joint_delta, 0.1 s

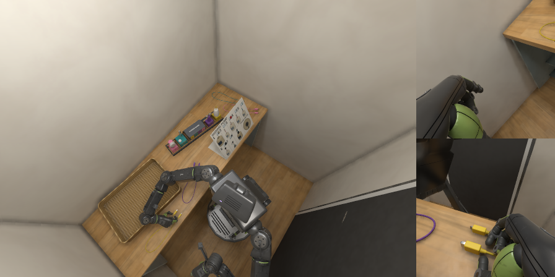R joints 59 38 -70 66 111 -102 -70, 395 -223 1, -51 -14 -85, -30 95 2, 9, tips 18 30 107, 18 64 107, 6 43 74, -10 40 66, -21 39 60. L joints 67 45 -61 137 49 -104 76, 402 142 162, 0 0 -100, -100 0 0, 72, tips 15 12 123, 15 -106 124, 6 -43 75, -10 -40 66, -22 -39 60. Torso joints 447. Base. Camera 185 79 1449, -22 -40 -89, -80 60 -7

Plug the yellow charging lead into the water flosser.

R496498499495496503494500t500500500i500500500m500501500r500500501l500500501 L500500500500500500500499t500500500i500500500m500500500r500500500l501500500 B500500500
